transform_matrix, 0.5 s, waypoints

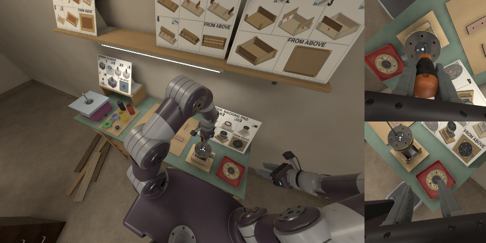R 324 -244 380, 33 47 -82, 82 -58 -1, 44. L 398 65 324, 1 0 -100, 71 70 0, 33. Base. Camera 9 30 975, 55 25 -80, 42 -91 0
right matrix: 0.477 0.816 0.327 0.324 0.666 -0.579 0.471 -0.244 0.573 -0.007 -0.819 0.380; gripper: 0.044
left matrix: -0.705 0.709 0.006 0.398 0.709 0.705 0.000 0.065 -0.004 0.005 -1.000 0.324; gripper: 0.033
base: 0.000 0.000 0.000

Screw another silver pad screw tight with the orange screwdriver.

right matrix: 0.477 0.816 0.327 0.324 0.666 -0.579 0.471 -0.245 0.574 -0.007 -0.819 0.380
left matrix: 0.314 0.949 0.004 0.400 0.949 -0.314 0.002 0.063 0.003 0.003 -1.000 0.323; gripper: 0.000
